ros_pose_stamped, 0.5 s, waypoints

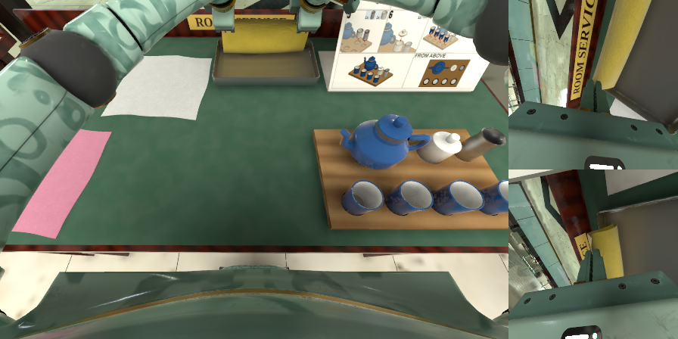R 803 -130 933, 72 0 -70, -70 0 -72, 2. L 803 71 935, 72 1 -69, -69 1 -72, 2. Base. Head 0 63. Camera 190 0 1219, 45 0 -89, 0 -100 0
right_pose: {position: {x: 0.8027, y: -0.1298, z: 0.9327}, orientation: {x: -0.650, y: 0.653, z: -0.274, w: 0.274}}
right_gripper: {position: 0.0020}
left_pose: {position: {x: 0.8032, y: 0.0711, z: 0.9351}, orientation: {x: -0.648, y: 0.653, z: -0.271, w: 0.282}}
left_gripper: {position: 0.0021}
base: {forward: 0.0000, left: 0.0000, turn_left: 0.000}
head: {pan: -0.001, tilt: 1.099}

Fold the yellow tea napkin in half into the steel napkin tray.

right_pose: {position: {x: 0.7637, y: -0.1302, z: 0.8954}, orientation: {x: -0.666, y: 0.670, z: -0.234, w: 0.229}}
right_gripper: {position: 0.0030}
left_pose: {position: {x: 0.7646, y: 0.0720, z: 0.8966}, orientation: {x: -0.667, y: 0.667, z: -0.229, w: 0.240}}
left_gripper: {position: 0.0030}
base: {forward: 0.0000, left: 0.0001, turn_left: 0.000}
head: {pan: 0.000, tilt: 1.099}
